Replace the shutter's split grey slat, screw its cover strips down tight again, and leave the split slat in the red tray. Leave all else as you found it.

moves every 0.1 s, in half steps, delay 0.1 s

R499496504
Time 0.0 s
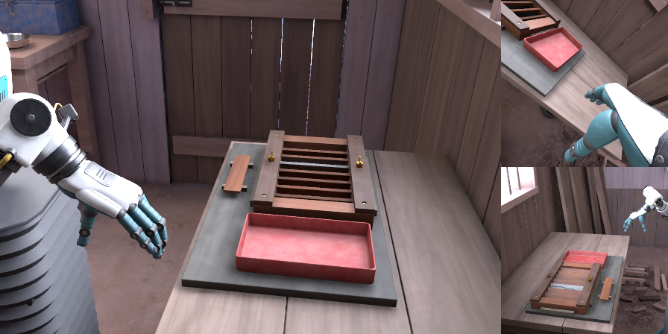C527 R455612402500600500600500497096t515488623i521606624m504606625r487607622l472604602e392601345

hold
Ri501500500r500489501l500498501
Ri502500500m501500500r500458494l502476507
Ri502500500m502500500r502437467l506446496
Rm502500500r503451448l507440468
Rl505463455
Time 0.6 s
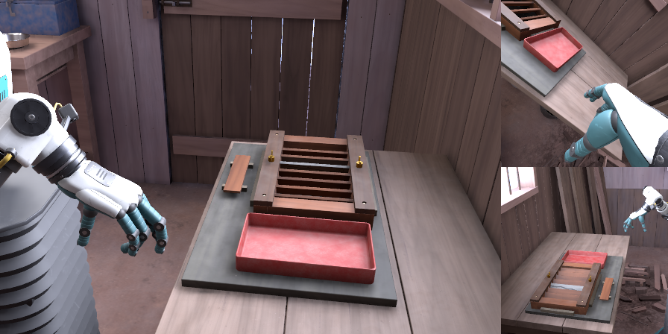C527 R455612402500600500600500497096t515488623i523605624m505606625r489549601l476561605e392602345

Rl501490466
Rl500500486
Rr500501495l500501494
B501502500
B504508501
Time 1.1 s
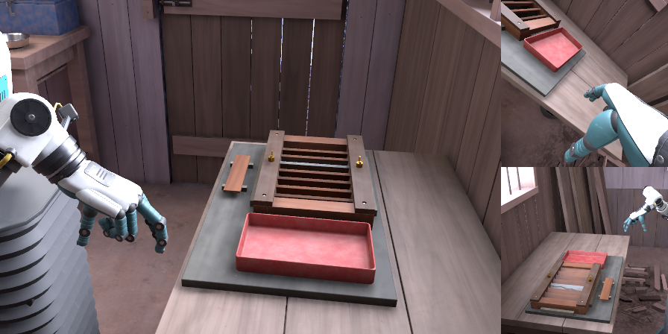C527 R455612402500600500600500497096t515488623i523606624m506606625r490541567l478539560e392602345

Rr500500499 B508516503
B511524504
B515532505
B519539506
B522545508
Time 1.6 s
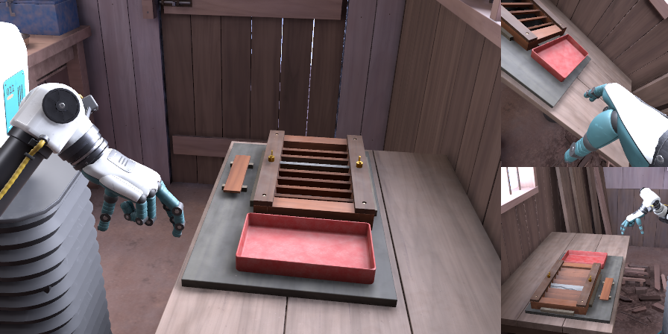C527 R461611415500600500600500498096t515488623i523606624m506606625r490541566l479539560e399602356

B524550508
B526555509
B528559510
B529562511
B531565511
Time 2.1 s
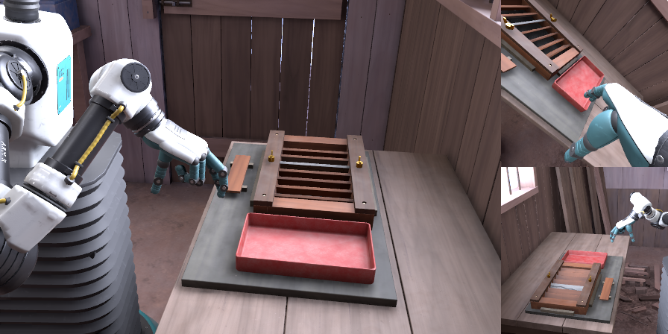C527 R477612446500600500600500502096t515488623i523606624m506606625r490541566l479539560e415602383

B531565510
B531566510
B530563510
B529562511
B528559510
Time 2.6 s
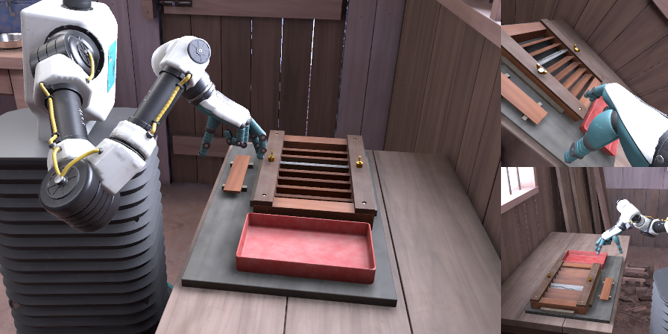C527 R496612489500600500600500506096t515488623i523606624m506606625r490541566l479539560e439601426

B526554509
B524550508
B520543507
B518537506
B514530505
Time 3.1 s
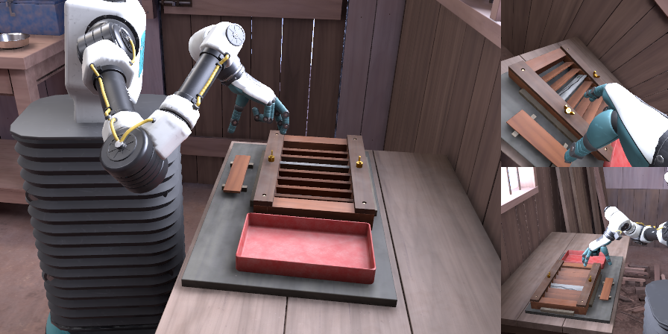C527 R507612516500600500600500509096t515488623i523606624m506606625r490541566l479539560e450601449

B511523504
B507515503
B503507501
hold
hold
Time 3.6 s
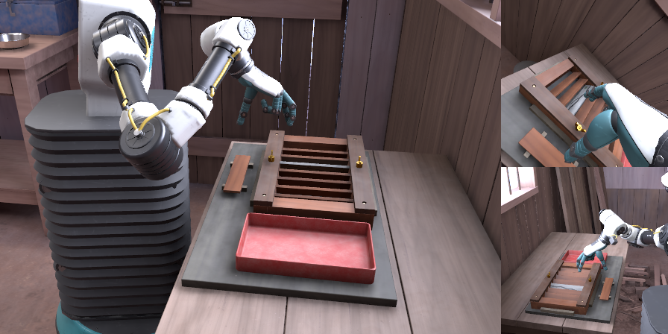C527 R511612526500600500600500510096t515488623i523606624m506606625r490541566l479539560e455600461

hold
hold
hold
hold
hold
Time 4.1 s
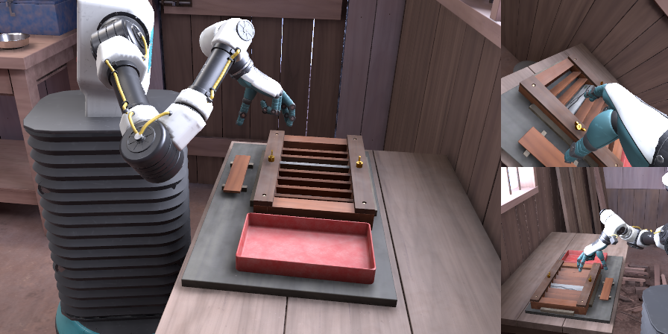C527 R511612526500600500600500510096t515488623i523606624m506606625r490541566l479539560e456602461

hold
hold
hold
R498498508502500500500
R496498509503500503500
R493498511507500504500
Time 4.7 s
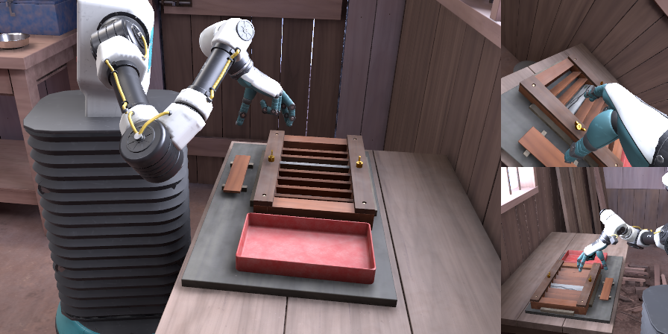C527 R511612526500600501600500510096t515488623i523606624m506606625r490541566l479539560e456602461

R493498513509500504500
R492500515509500506500
R490500518511498507500
R489498520515500508500
R487498522516500510500
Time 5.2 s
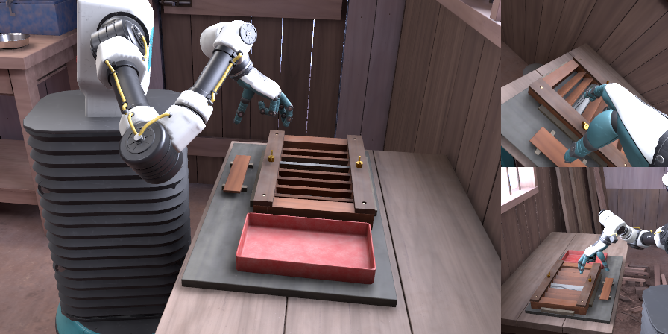C527 R509612529495600508599504510096t515488623i523606624m506606625r490541566l479539560e455602461

R486498523520500513500
R486498525522500513500
R485494527523502514500
R483492529525504516500
R482490531526504519500
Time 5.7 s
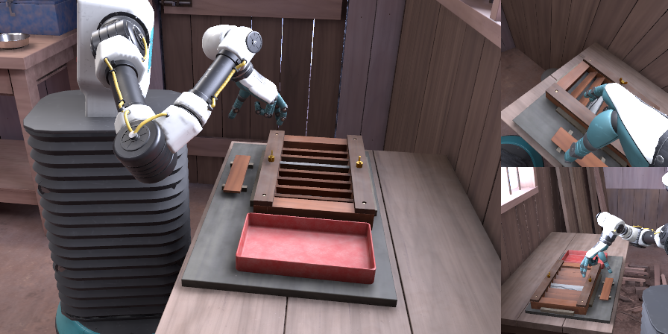C527 R506612535485596525599512511096t515488623i523606624m506606625r490541566l479539560e453601460

R482488531528506519500
R482482531532506522500
R482478531533508524500
R484474531535510527500
R488470532537512527500
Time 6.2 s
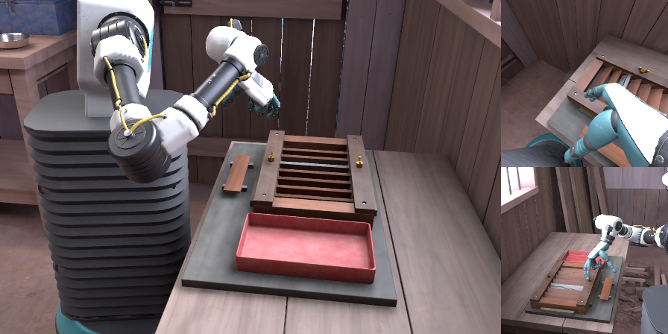C527 R501609543471581550596527511096t515488623i523606624m506606625r490541566l479539560e451600459

R491466529538514530500
R496460526540516532500
R501456523543518535500
R508450518544520539500
R515446514544522541500
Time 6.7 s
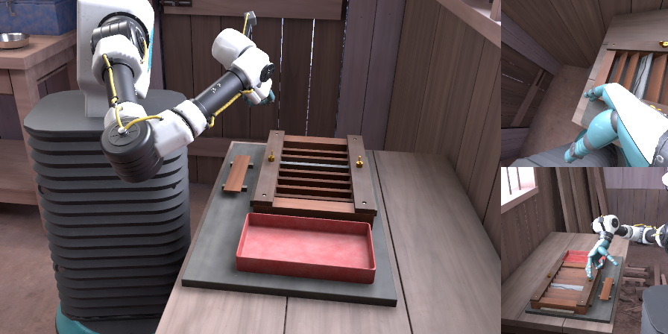C527 R499599550461549578587548513096t515488623i523606624m506606625r490540566l479539560e447598457

R524444510546524542500
R533442502547528544500
R541444493546530548500
R551444483548532550500
R559446477550532551500
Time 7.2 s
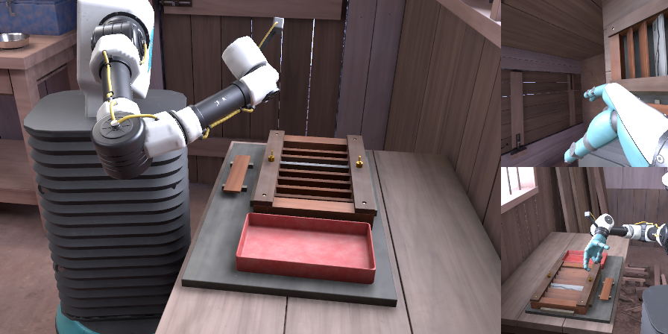C527 R506584551472500596567572519096t515488623i523606624m506606625r490540566l479539560e444596455

R568448467549532553500
R571454459551532555500
R576460450551534555500
R577466442550534557500
R579472436552532558500e489486495
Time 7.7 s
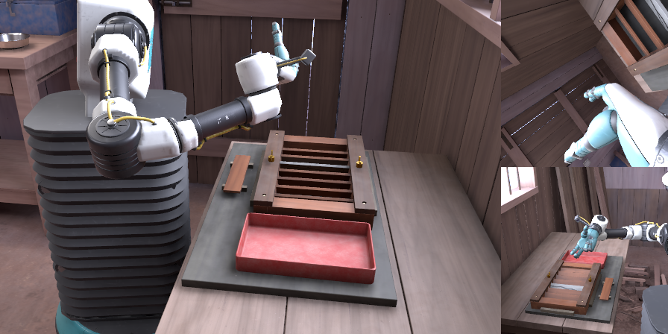C527 R525570541511454588537584540096t515488623i523606624m506606625r490540566l479539560e441594454

R578476432554532558500e493494496
R574484429554530558500e495494497
R569490428556526557500e494494499
R562498428558524557500e496498499
R557504431558522557500e498498500
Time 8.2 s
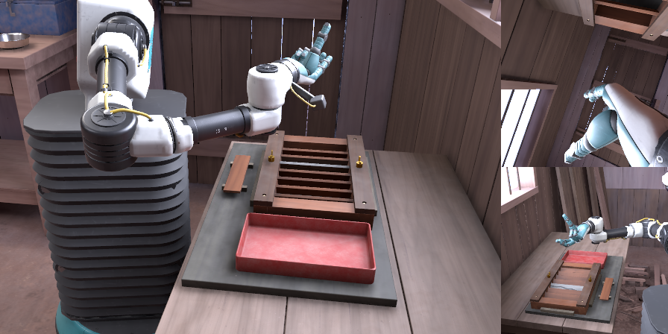C527 R545565521559438552511570571096t515488623i523606624m506606625r490540566l479539560e440590453

R552508436559520555500e498496500
R546516443559518555500e498498500
R541522448561514556500e498496500
R536530453563512556500e498496500
R531538458563512556500
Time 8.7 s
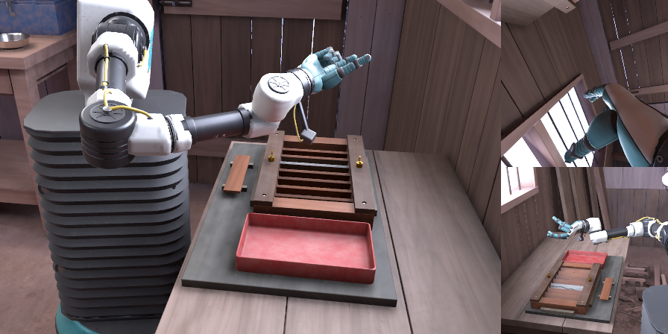C527 R560570502591460511500527596096t515488623i523606624m506606625r490540566l479539560e439589452

R525546465562510558500
R519552474562510558500
R510560482564508560500
R505564489564508560500
R499566498563506562500
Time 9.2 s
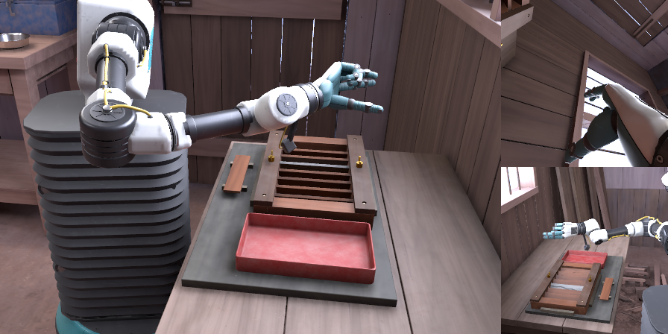C527 R566585493599510494508472596096t515488623i523606624m506606625r490540566l479539560e439589452

R492566508561504562500
R484566515561504564500
R476564521561504564500
R471562528561504564500
R467558533560502566500
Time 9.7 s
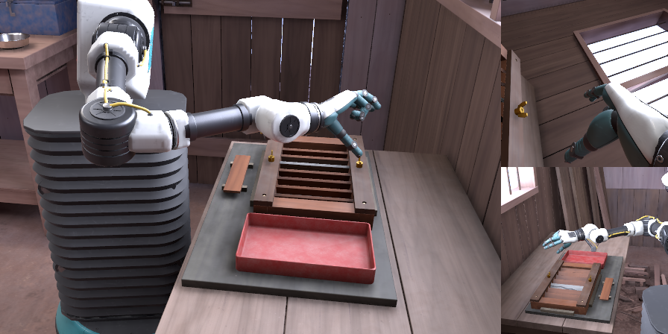C527 R564605495579560511538438568096t515488623i523606624m506606625r490540566l479539560e439587452

R465550535560502566500
R469536534557500561500
R484522525551496553500
R503506515537490534500
R520498509524486518500
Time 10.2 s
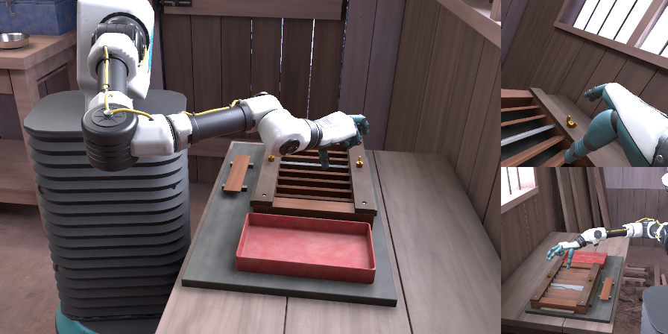C527 R555618503540578548573441535096t515488623i523606624m506606625r490540566l479539560e441593453

R528496511515484506500
R532496522510480500500
R531494534507476497500
R532492549507472496500
R528486562506470493500
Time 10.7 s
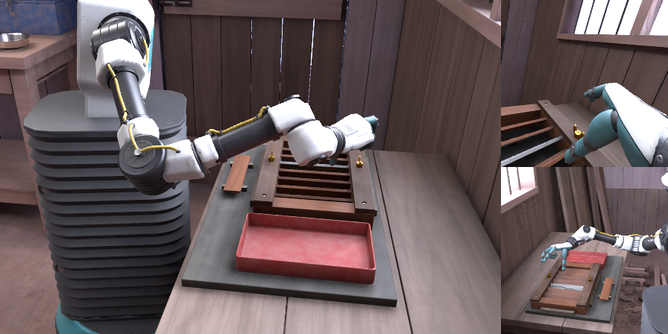C527 R562618508526572564571441538096t515488623i523606624m506606625r490540566l479539560e455612467

R525482576506466491500
R520474589506462491500
R514470598504458491500
R509468603500458492500
R507472602491460496500
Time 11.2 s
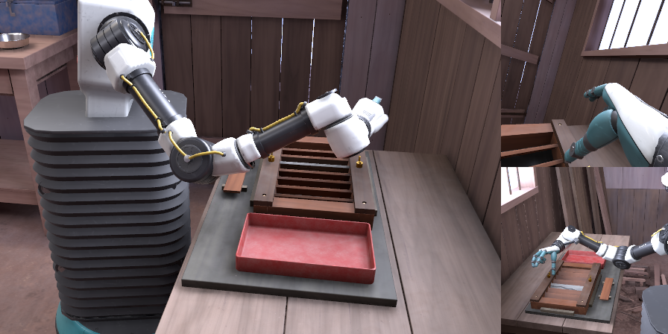C527 R568613528508567574553434554096t515488623i523606624m506606625r490540566l479539560e476618487

R507484592481468502500
R509498568471482510500
R512510536466498514500
R514516510465510516500
R516520492465518516500
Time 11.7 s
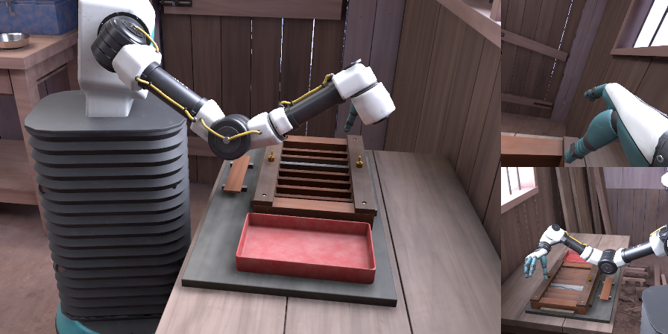C527 R570612547489578561541447575096t515488623i523606624m506606625r490540566l479539560e493613507

R516520483468524515500
R516516477468528513500
R515514473471532512500
R516510467472534512500
R514508466475532510500
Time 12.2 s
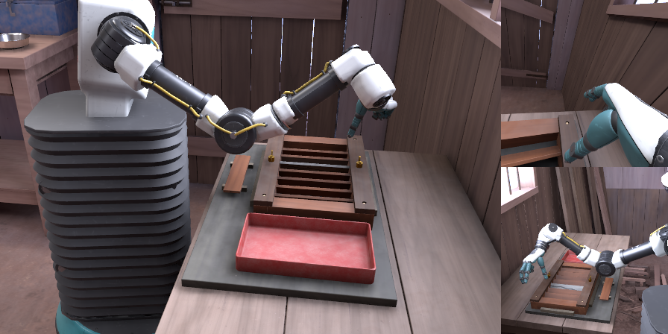C527 R575618541488591540562476574096t515488623i523606624m506606625r490540566l479539560e495612513

R512502466475532509500
R508500465478532507500
R507496463480534506500
R506496465481532504500
R506492466483532504500
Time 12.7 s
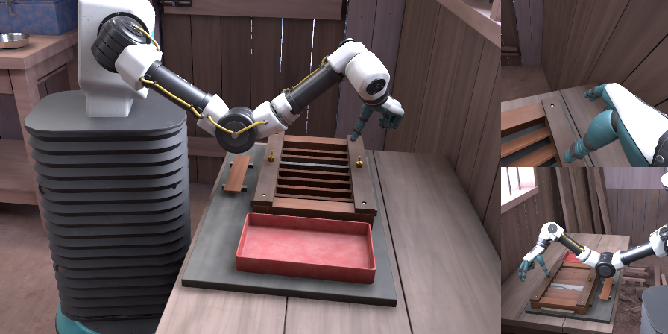C527 R578620530490597524585496553096t515488623i523606624m506606625r490540566l479539560e495613516

R503490468483532502500
R503488468485530501500
R501488469485528501500
R499486471487528501500
R498484475488526499500
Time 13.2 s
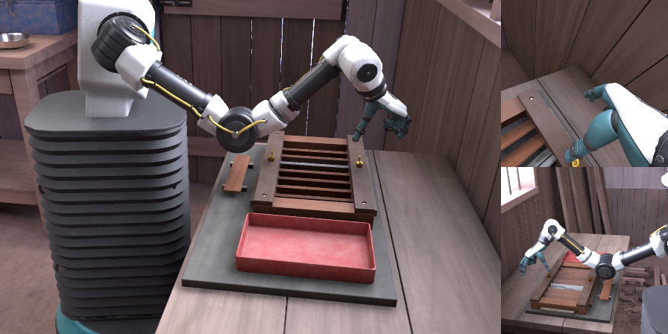C527 R580618522493599514595502531096t515488623i523606624m506606625r490540566l479539560e495613517

R497486477490526498500
R497486479490524498500
R495486478492522498500
R495484478492520498500
R494484480492518498500
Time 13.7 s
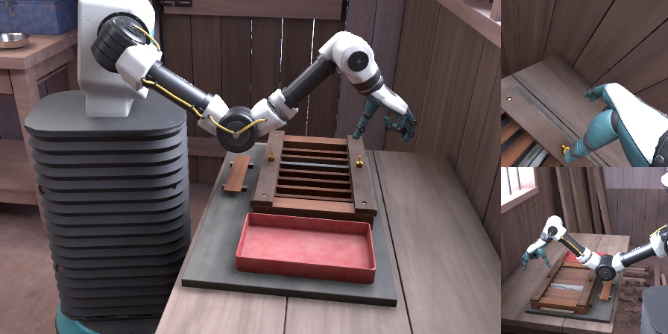C527 R580615515496600507600503509096t515488623i523606624m506606625r490540566l479539560e495614519

R495486485494516499500
R495486486494516499500
R495488488495514497500
R496488491497512497500
R496490493496510499500
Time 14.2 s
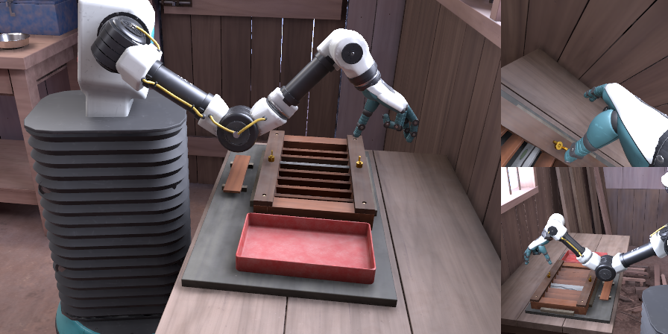C527 R579613510499600502600501494096t515488623i523606624m506606625r490540566l479539560e495614520

R496490493496508499500
R497492495498506500500
R497494497499504498500
hold
hold
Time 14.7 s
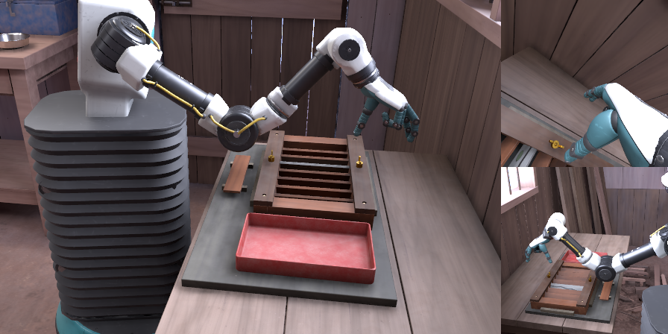C527 R579611508500600500599500488096t515488623i523606624m506606625r490540566l479539560e495614521

R498494501
hold
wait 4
R497494503
R495492503
hold
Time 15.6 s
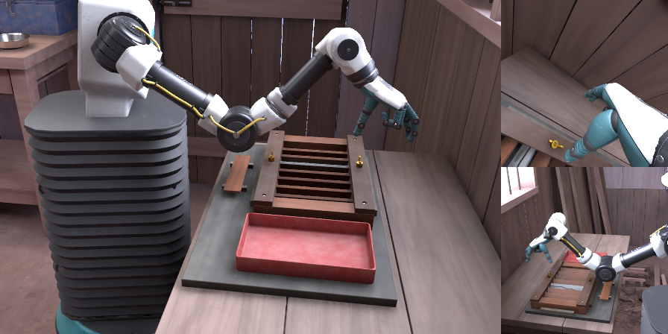C527 R578611508500600500599500487096t515488623i523606624m506606625r490540566l479539560e495614521

hold
hold
R497498503
R497500503e496494499
Re492490500
Re488482499
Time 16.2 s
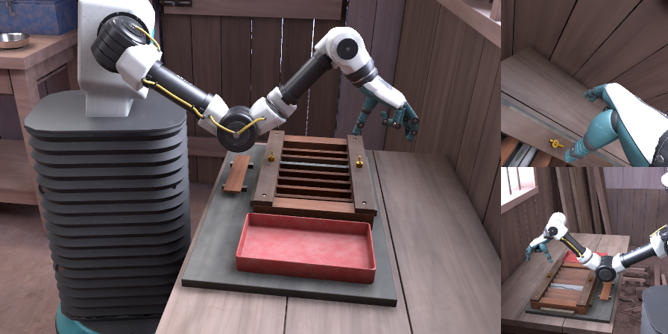C527 R578611508500600500599500487096t515488623i523606624m506606625r490540566l479539560e495614521

R498500501e484478498
Re482474500
Re480472499
R498498501e480470499
Re482470500
